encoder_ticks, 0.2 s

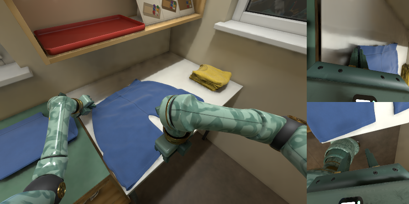R joints 70 23 -74 124 122 -138 106, 351 -61 890, -1 -2 -100, 66 -75 1, 44. L joints 35 8 11 78 42 -78 47, 652 329 787, 66 -14 -74, 44 -74 52, 4. Torso joints 285. Base. Head 0 46. Camera 168 0 1321, 70 0 -72, 0 -100 0
2846,2309,1204,3456,3436,472,3250,44,2444,2139,2177,2940,2530,1156,2580,4,285,0,0,2048,2048,2570

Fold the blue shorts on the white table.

2849,2225,1174,3409,3431,463,3277,44,2444,2140,2177,2939,2531,1157,2579,6,285,0,0,2048,2048,2570
